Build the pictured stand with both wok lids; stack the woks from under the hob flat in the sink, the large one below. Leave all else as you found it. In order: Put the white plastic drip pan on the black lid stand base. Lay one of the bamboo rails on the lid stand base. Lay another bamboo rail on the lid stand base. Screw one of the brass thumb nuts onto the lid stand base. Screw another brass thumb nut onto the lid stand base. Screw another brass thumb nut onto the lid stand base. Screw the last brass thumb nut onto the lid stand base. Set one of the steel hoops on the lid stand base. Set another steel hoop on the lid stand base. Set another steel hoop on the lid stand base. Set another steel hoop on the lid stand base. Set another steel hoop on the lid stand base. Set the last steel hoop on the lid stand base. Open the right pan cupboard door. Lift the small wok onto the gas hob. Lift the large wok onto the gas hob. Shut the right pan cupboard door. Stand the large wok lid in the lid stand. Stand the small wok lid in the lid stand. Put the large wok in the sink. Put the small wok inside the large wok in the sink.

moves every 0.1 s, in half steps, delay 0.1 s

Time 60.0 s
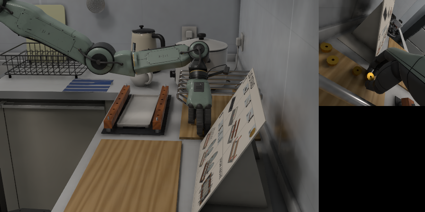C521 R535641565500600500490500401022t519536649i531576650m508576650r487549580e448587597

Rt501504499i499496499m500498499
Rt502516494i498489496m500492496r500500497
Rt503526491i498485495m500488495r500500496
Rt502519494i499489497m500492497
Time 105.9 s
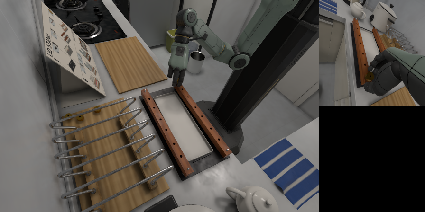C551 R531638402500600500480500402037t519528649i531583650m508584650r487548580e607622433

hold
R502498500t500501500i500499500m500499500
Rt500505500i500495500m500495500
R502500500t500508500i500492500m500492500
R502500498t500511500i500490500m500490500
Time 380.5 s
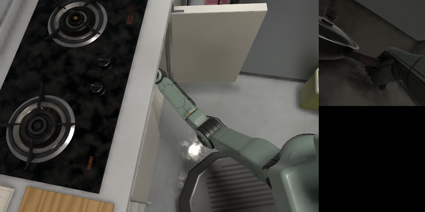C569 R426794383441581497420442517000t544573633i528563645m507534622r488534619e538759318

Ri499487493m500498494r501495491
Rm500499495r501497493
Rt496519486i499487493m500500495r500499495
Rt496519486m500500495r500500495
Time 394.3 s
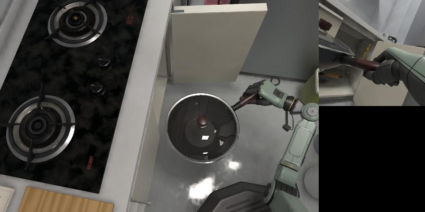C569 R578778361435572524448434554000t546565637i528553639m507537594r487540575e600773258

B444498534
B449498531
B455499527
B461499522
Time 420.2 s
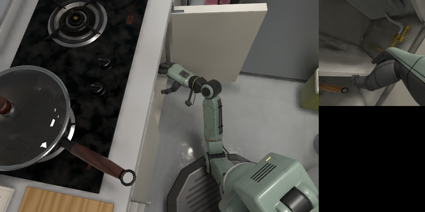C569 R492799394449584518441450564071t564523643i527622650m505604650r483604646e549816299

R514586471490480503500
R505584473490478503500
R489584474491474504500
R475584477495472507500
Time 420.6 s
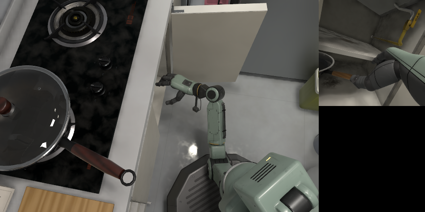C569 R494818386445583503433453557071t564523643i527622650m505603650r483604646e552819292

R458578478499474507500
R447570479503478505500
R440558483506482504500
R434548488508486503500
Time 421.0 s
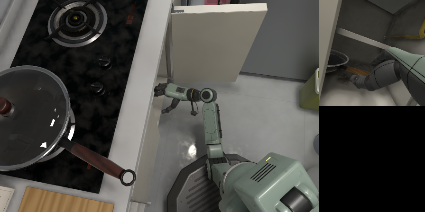C569 R484835381441581492425450543071t564523643i527622650m505603650r483604646e551819292

R424538491507490501500
R415530495509494500500
R408522499509496496500
R406514500508496494500
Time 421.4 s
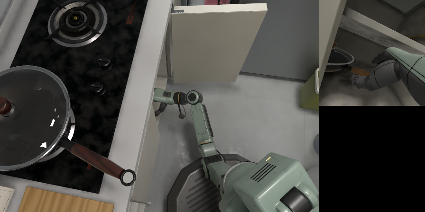C569 R466843379442581493422447534071t564523643i527622650m505603650r483604646e546818294

R415506500506498495500
R431502501506500495500
R461500502
R487498502
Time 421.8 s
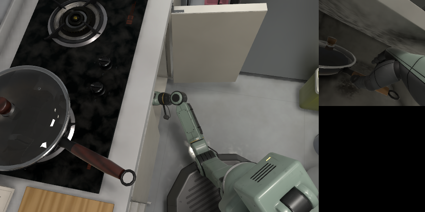C569 R450845379446584495419449530071t564523643i527622650m505603650r483604646e539816298

hold
hold
hold
hold
R492522511
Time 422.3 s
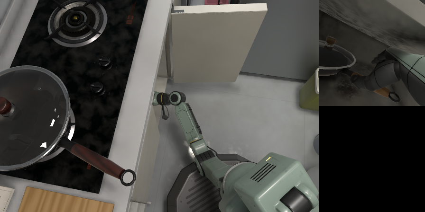C569 R449844380445584496420449531071t564523643i527622650m505603650r483604646e538815298

R486546521
R482556527
R482554527
R482550527
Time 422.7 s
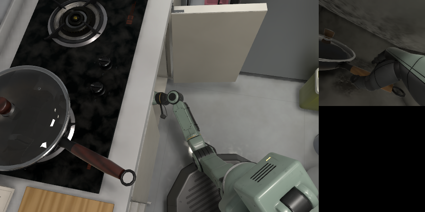C569 R446854384445584495420449531071t564523643i527622650m505603650r483604646e536813303

R483546524
R486538521
R488532517
R486526507
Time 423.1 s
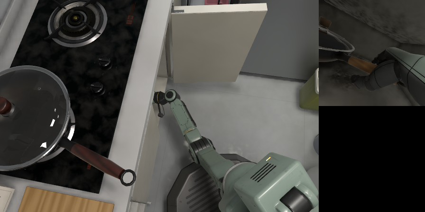C569 R442864389445584495420449531071t565523643i527622650m505603650r483604646e532808311

R479522497
R474514488
R473508482
R473508478
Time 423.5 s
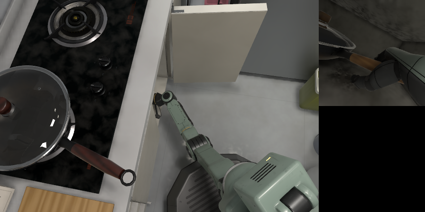C569 R437867388445584496420449531071t564523643i527622650m505603650r483604646e529806314

R474508479
R483506488
hold
hold
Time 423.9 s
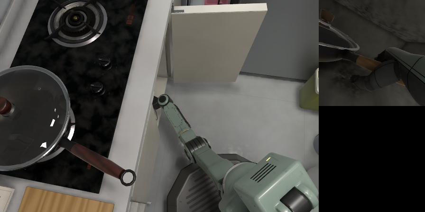C569 R433869385446584496419449531071t565523643i527622650m505603650r483604646e527806312

hold
Rt499507500i500501499m500490500r500488500
Rt496520501i500487503m499493503r497492502
Rt494531494i501485503m498492502r497489501
Rt494531492i501485503m499492501r499489500
Rt495531488i500485501m500489499r501488499
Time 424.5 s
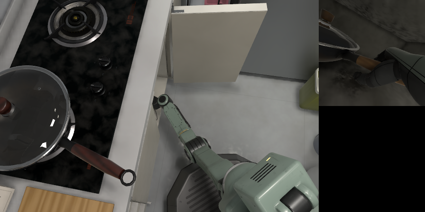C569 R433869385446584496419449530044t561541643i528612652m504596652r481594647e527806312

Rt495526488i499485500m501489499r501489499
Rt495523488i499487500m501490499r501489499
R501498502499500503500t494525484i500490499m501490499r501490498
Rt494525483i500492499m500490499r501490498
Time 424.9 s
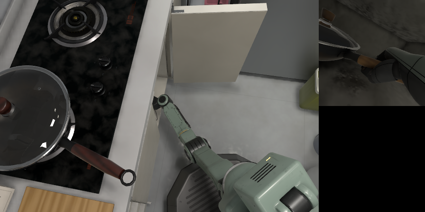C569 R433870385447584497419450530002t555568634i527594653m505583651r482580646e527807311

Rt494524481m500490498r501490498
Rt494524479i500495499m500489498r501490498
R499490503t494524477i500496499m501489497r501491498
Rt496520482i500496499m501491497r502487493
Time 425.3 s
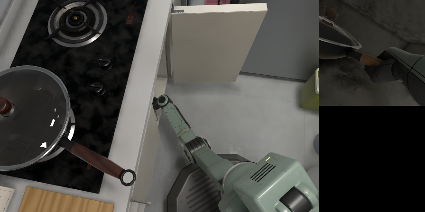C569 R433870385448585498418450528000t548576631i527586652m505570649r483567643e527807311

Rt496522480i501489499m501487493r502488493
Rt497521480i501485496m501487492r502488492
Rt497521479i501485496m501488491r501489492
Rt497522479i501486495m500489491r501489491
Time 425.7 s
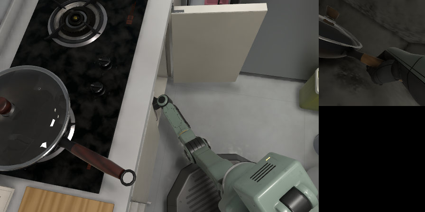C569 R433870384448586498417451527000t543577631i528576651m506555642r486552635e527807311

Ri501486495m500489490r501490491
Ri500486495m500490490r502490490
Ri500486495m500490490r502491490
Rt497523479m500491489r501492490
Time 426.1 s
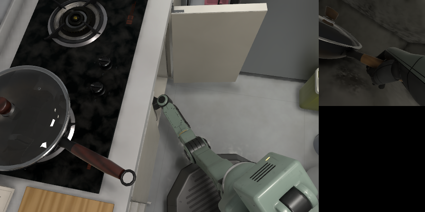C569 R433870385448585498418450528000t543576631i530571648m506541630r487538624e527807311

Ri499486495m500494491r501492489
hold
hold
Rt499512492i496487494m501503498r500502498
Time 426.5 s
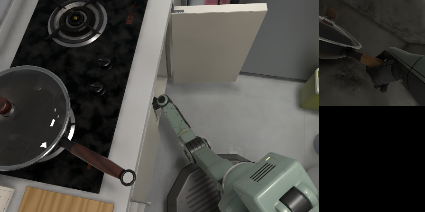C569 R433870385448585499418450528000t544575631i531571648m506532618r489528611e527807311

Rt499523477m501499495r500500496
Rt498523477r500500495
Rr500499494
Rr500500495
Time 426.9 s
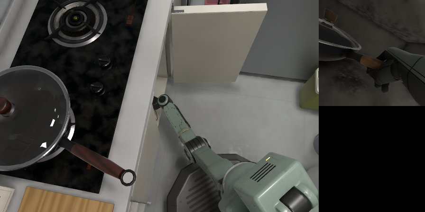C569 R433870385446584497419449529000t541577629i527569646m507532614r489528606e527806312

Rr500500495
Rt500521478r500500495
Rr500501496
Rr500501496
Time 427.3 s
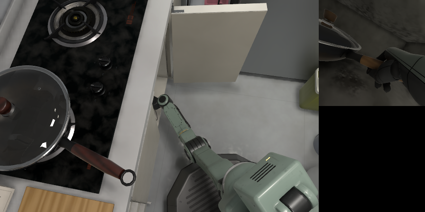C569 R433869385446584497419449529000t541578628i526569646m507531613r489528598e527806312

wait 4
R500492500
hold
hold
R502494499
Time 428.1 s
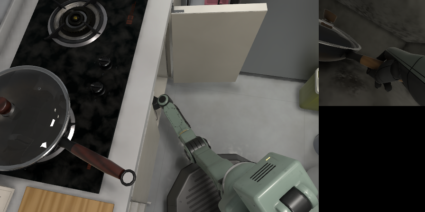C569 R433869385446584497419449529000t540578628i526569646m507531613r489529595e527807312

hold
Rt499514489i501490497m500506502r499504500
Rt500518487i501487494m500501497r500501496
Rr500501495
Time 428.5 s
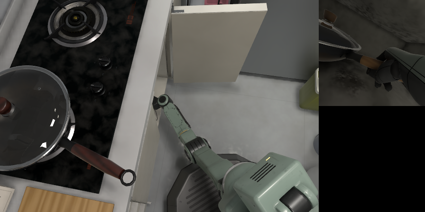C569 R433869385446584497419449530000t541577629i527569646m507534614r488531595e527807311

Rt500519486r500500494
Ri500487494r500501495
Rm500501499r500501496
Rr500502496
Ri500487494m500501499r500502496
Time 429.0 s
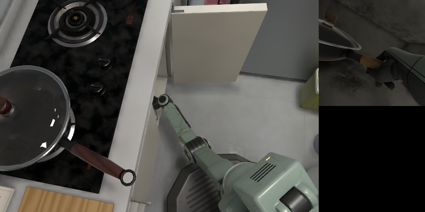C569 R433869385446584497419449529000t542578630i527568645m507533610r489532587e527807311

Rm500501499r500502497
Rr499502497
Ri500487494m500501499r499502497
Rr499502497
Rr500502497
Rt499513491i500491498m500503498r500503497
Rt500519486i500487494m500498493r500503497
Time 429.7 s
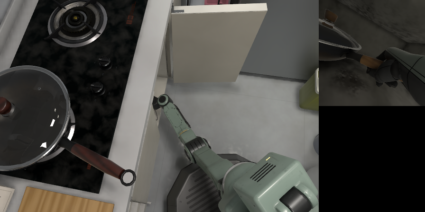C569 R433869385446584497419449529000t542578630i527568644m507535608r488537579e527807311

Rm500498492r500503497
Ri500487494m500498492r500503497
Ri500487494m499499493r500503497
Rm499499493r499503497
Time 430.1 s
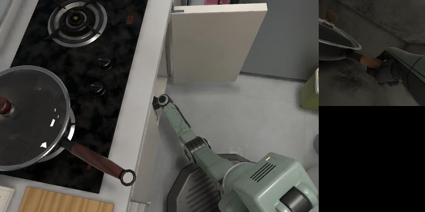C569 R433869385447584497419449529000t542579630i527568644m507534600r488540575e527807311

Rm499499492r499503497
R500494500m499499492r499502497
Rm500500493r499502496
Rm501500493
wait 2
R499486498488502508500
R498478496482502513500
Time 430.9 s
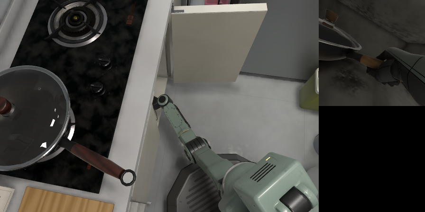C569 R433869385447584498419449529000t542579630i528568644m507536593r486541573e527807311

R498472496479502517500t506519484i500487494r500504498
R498466496476500519500r501504499
R498464496472500521500i500487494m501500495r502505500
R497462495467500523500i500487493m501500494r502505501
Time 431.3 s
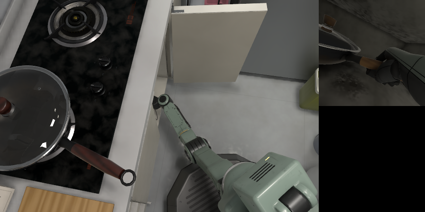C569 R432867384443582494421448531000t541575633i528565643m507535592r487541573e528807311

R498462492462500528500r501505501
R499462494461500529500i499487493r500505501
R504450494463500525500r499505501
R504450494
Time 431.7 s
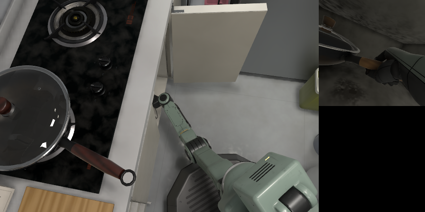C569 R431862383439579489424445534000t542573634i528564642m507535592r488541574e528807312

R502460495473500518500
R502470495477500516500t510525479i500488493r499502497
R503472496479500515500r498502496
R501472497479500515500t510525479r498502495
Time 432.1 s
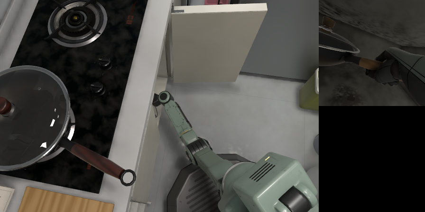C569 R432856383439579489424445535000t542572634i528562642m507535592r488541575e529808309

R501474497470500520500i498488493
R503476496470500520500t509526479r500503498
R504472498468500521500i498488493r501504499
R504474498471500519500
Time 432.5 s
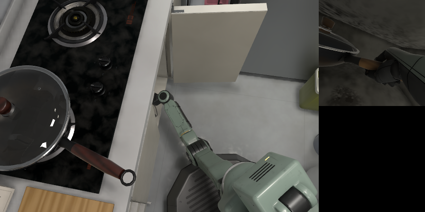C569 R432853384440579490423446534000t542571635i527560641m507535592r486540573e529809309

R503474496471500519500t513527477i500488493r500504499
R503476496473500518500i500488493r500504500
R503478496471500519500r500505501
R502484495468498521500t510529475r500505502
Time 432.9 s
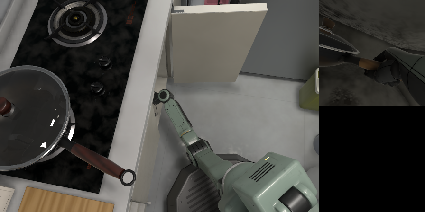C569 R432850384440579490423446534000t546569637i530558640m507535591r487540574e530809308

Ri497488492
Rt511530475
R501484497470502520500
R501486497468502521500
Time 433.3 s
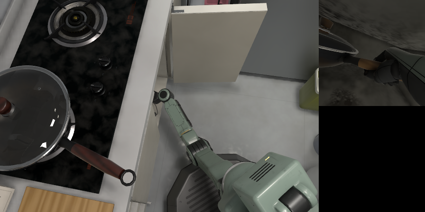C569 R432850384439579489423446534000t545568637i528556639m507536591r487541575e530809309

R502484495470500521500
R504484494476500519500
R504486494480500519500
R501486493482498518500
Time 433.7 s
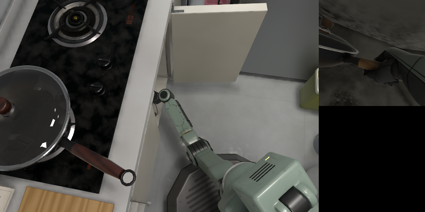C569 R433850384439578489424445535000t545568637i528556639m507536591r488541576e530809308

R502484495479500517500
hold
hold
R500486496470500520500
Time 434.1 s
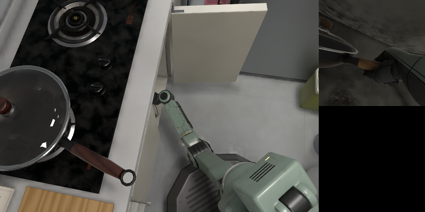C569 R433850384439579493423444531000t545568638i528555638m507536591r487541576e530810307

hold
hold
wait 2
R500484496
R499484494
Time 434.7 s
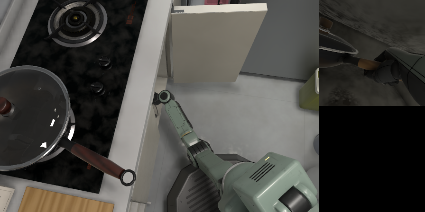C569 R433850384439579493424444532000t545568638i528555638m507536591r487541576e530810307

hold
R502486495
hold
hold
R503488496
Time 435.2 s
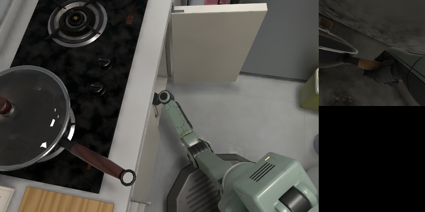C569 R432850383439579493424444532000t545568638i528555638m507536591r487541576e530810307

Re499484503
Re497470504
Re496466504
Re496466504
Re496466504
Re497466504
Re497466504
Re497466504
Re497466504
Re497466504
Re497466504
Re497466504
Re497466504
Re497466504
Re497466504
Re497466504
Re497466504
Re497466504
Re497466504
R504486500473500518500
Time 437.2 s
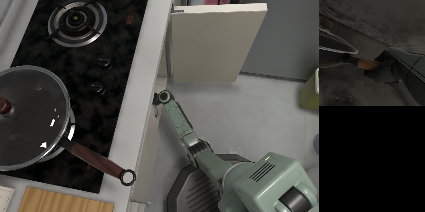C569 R433850383439579493424444531000t545568638i528555638m507536591r487541576e530810307

hold
R502484499
R500474496e500490496
R500460496e500482496
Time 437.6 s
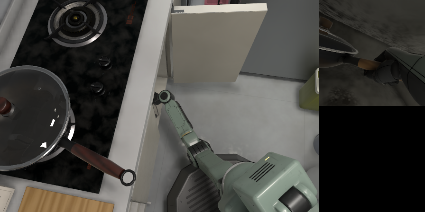C569 R433850384439579494423443531000t545568638i528555638m507536591r487541576e530810307

R500458496e499472498
R501468497e499466503
Re498474505
Re497484504
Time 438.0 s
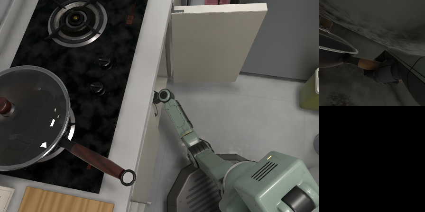C569 R433845384439579494424443531000t545568638i528555638m507536591r487541576e531807306

Re499490503
Re499490503
Re499490503
hold
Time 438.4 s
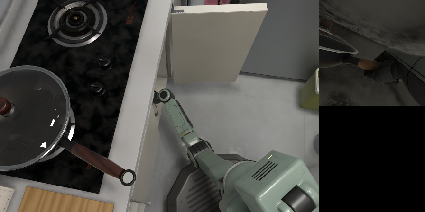C569 R433845384439579494424443531000t545568638i528555638m507536591r487541576e531806307

hold
R521490512470506520500
R542494526470514520500
R553498534470518520500
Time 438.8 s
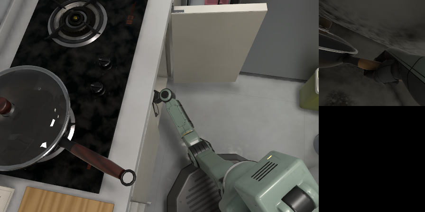C569 R436846386438579495425443533000t545567638i527554638m507536591r487541576e531806307

R551498530470516520500
R551498530470516520500
R551498530471516519500
R555498530472518521500
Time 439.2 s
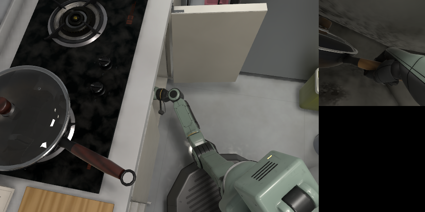C569 R447849394438578502430444543000t545567638i527554638m507536591r487541576e536808306

R562496530472518521500
R572490524472518521500
R581486520475518521500
R584486516476516523500
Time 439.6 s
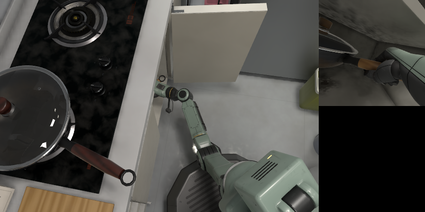C569 R462850401440579509436445553000t545567638i527554638m507536591r487541576e541810303

R586488515476516523500
R585488514476516523500
R583488514477518525500
R583488514479520524500
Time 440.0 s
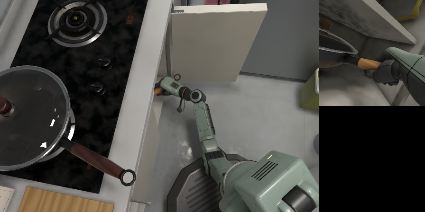C569 R481850406443580516442446562000t545567638i527554638m507536591r487541576e547813298

R583486514479520524500
R584488512479520526500
R584488512482520527500
R579488510483518529500
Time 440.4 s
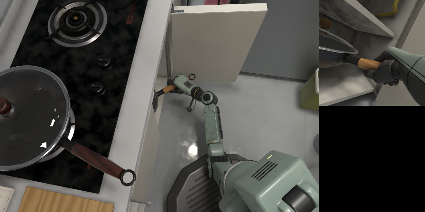C569 R500850410447582524452448571000t545567638i527554638m507536591r487541576e551814293

R569488508483514529500
R539486503
R511486499486502529500
Rt512531474r499502496
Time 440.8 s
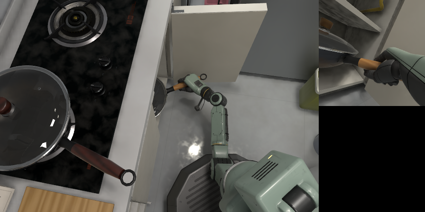C569 R512851412450582527457450575000t545567638i527554638m507536591r487541576e554815291

Rr499502495
R498486496493500535500r499501494
R498486496497502539500
R498488496495500540500r500503497
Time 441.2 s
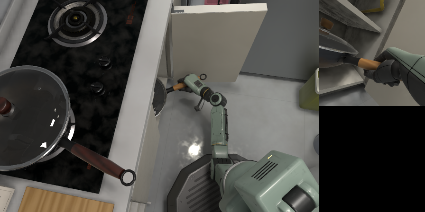C569 R512851412450582529458448574000t545567638i527554638m507536591r487540573e554815291

R498488496491500536500r501504499e501492497
R498486496490500534500r501505501e501480497
R498488496491500536500e501468502
Re502460508
